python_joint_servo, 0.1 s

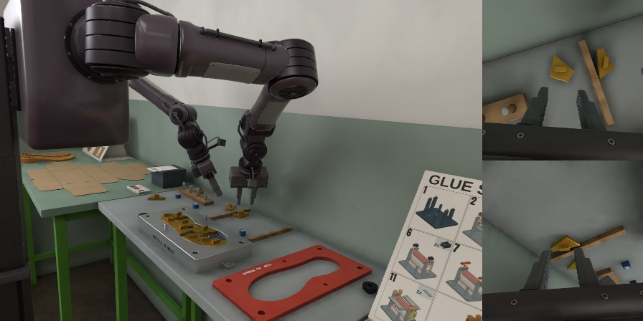R joints 87 19 -114 85 -38 -3 -86, 543 36 72, 21 40 -89, -88 48 0, 31. L joints 94 47 -124 106 -36 -21 -62, 529 172 73, 42 -16 -89, -39 -92 -2, 38. Torso joints 823. Base. Camera -118 -775 399, 61 77 -19, 79 -61 3
right.servo_j([1.514, 0.339, -1.987, 1.481, -0.663, -0.049, -1.508])
right.gripper.move(0.031)
left.servo_j([1.643, 0.818, -2.167, 1.852, -0.635, -0.363, -1.080])
left.gripper.move(0.038)
torso.move(0.823)
base.move(0.000, 0.000, 0.000)

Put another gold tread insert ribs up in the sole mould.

right.servo_j([1.502, 0.321, -1.983, 1.467, -0.645, -0.063, -1.510])
left.servo_j([1.632, 0.844, -2.165, 1.839, -0.604, -0.361, -1.083])
